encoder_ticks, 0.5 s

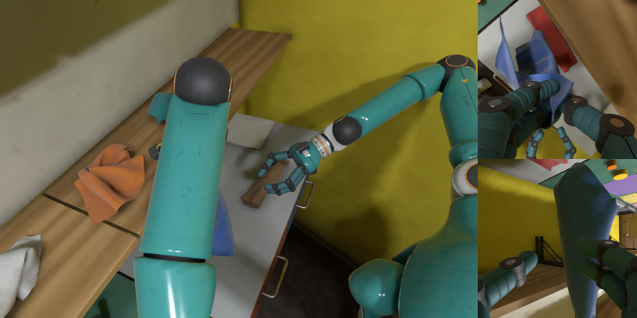R joints 79 96 -79 134 49 -6 -47, 449 -147 1092, 58 73 -35, -79 61 -2, 36, tips 0 -28 145, 12 26 146, -12 26 147. L joints 117 38 -60 74 -85 101 27, 514 12 1251, 30 -12 -95, 76 -57 31, 0, tips 0 4 147, 12 -6 147, -12 -5 147. Torso joints 482. Base. Camera 236 279 1659, 40 -58 -71, -86 -50 -7
2951,3142,1154,3573,2603,1985,1518,36,0,-28,145,12,26,146,-12,26,147,3384,2484,1368,2885,1077,3198,2361,0,0,4,147,12,-6,147,-12,-5,147,482,0,0,2048

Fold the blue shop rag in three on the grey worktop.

2890,3130,1194,3564,2586,2029,1524,37,0,-28,145,12,26,146,-12,26,147,3390,2467,1363,2857,1072,3200,2315,0,0,-12,138,12,7,141,-12,7,141,482,0,0,2048
